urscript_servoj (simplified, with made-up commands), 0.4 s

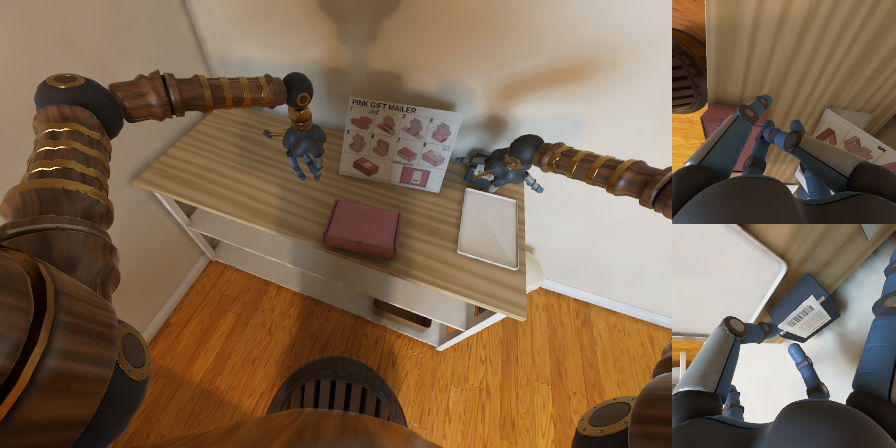R joints 53 86 -112 82 52 -52 74, 884 -480 915, 53 -23 -82, 75 -33 58, 28, tips 0 -25 178, 146 0 157, 0 23 178, -141 0 162. L joints 39 91 -102 93 86 -74 -76, 759 194 982, 10 0 -100, 64 76 6, 0, tips 0 -28 160, 32 -6 189, -1 -37 190, -32 -4 189. Torso joints 375. Base. Head 8 55. Camera 110 9 1608, 56 8 -82, 14 -99 0
right: servoj([0.9232, 1.5017, -1.9507, 1.4386, 0.9071, -0.9016, 1.2829])
right: rq_move(218)
right: set_thumb([0.000, -0.025, 0.178])
right: set_index([0.146, 0.000, 0.157])
right: set_middle([0.000, 0.023, 0.178])
right: set_ring([-0.141, 0.000, 0.162])
left: servoj([0.6893, 1.5966, -1.7856, 1.6238, 1.5032, -1.2937, -1.3249])
left: rq_move(255)
left: set_thumb([0.000, -0.028, 0.160])
left: set_index([0.032, -0.006, 0.189])
left: set_middle([-0.001, -0.037, 0.190])
left: set_ring([-0.032, -0.004, 0.189])
set_torso([0.375])
set_base([0.000, 0.000, 0.0000])
set_head([0.1398, 0.9585])

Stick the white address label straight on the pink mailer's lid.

right: servoj([0.9044, 1.4754, -1.9519, 1.3917, 0.8979, -0.8846, 1.2692])
right: rq_move(217)
right: set_thumb([0.000, -0.025, 0.179])
right: set_index([0.146, 0.000, 0.158])
right: set_middle([0.000, 0.025, 0.179])
right: set_ring([-0.144, 0.000, 0.159])
left: servoj([0.7136, 1.5916, -1.7714, 1.5944, 1.5088, -1.2889, -1.5808])
left: set_thumb([0.000, -0.029, 0.159])
left: set_index([0.032, -0.005, 0.190])
left: set_middle([-0.001, -0.033, 0.190])
left: set_ring([-0.032, -0.004, 0.190])
set_base([0.000, 0.000, -0.0001])
set_head([0.1426, 0.9585])
